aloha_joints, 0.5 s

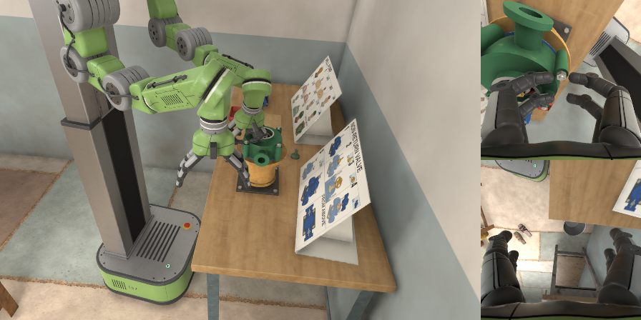R joints 24 -22 91 47 111 158 72, 445 -361 307, 0 -1 -100, 96 28 0, 126, tips 18 -82 142, 18 82 142, -18 82 142, -18 -82 142. L joints -36 9 70 14 118 139 -171, 456 -33 212, -14 27 -95, -88 -47 -1, 20, tips 19 18 131, 18 -18 131, -18 -17 130, -18 17 130. Torso joints 831. Base. Camera 619 -922 836, -15 77 -62, 97 23 5
[-0.630, 0.162, 1.214, 0.243, 2.066, 2.425, -2.977, 0.16, 0.019, 0.018, 0.131, 0.018, -0.018, 0.131, -0.018, -0.017, 0.130, -0.018, 0.017, 0.130, 0.414, -0.380, 1.591, 0.824, 1.936, 2.752, 1.249, 1.00, 0.018, -0.082, 0.142, 0.018, 0.082, 0.142, -0.018, 0.082, 0.142, -0.018, -0.082, 0.142, 0.831, 0.000, 0.000, 0.000]

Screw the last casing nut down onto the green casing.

[-0.462, 0.067, 1.431, 0.208, 1.982, 2.645, -2.866, 0.17, 0.019, 0.019, 0.131, 0.018, -0.019, 0.131, -0.018, -0.018, 0.130, -0.018, 0.019, 0.130, 0.412, -0.380, 1.591, 0.824, 1.935, 2.752, 1.250, 1.00, 0.018, -0.083, 0.141, 0.018, 0.082, 0.142, -0.018, 0.082, 0.142, -0.018, -0.082, 0.142, 0.831, 0.000, 0.000, 0.000]
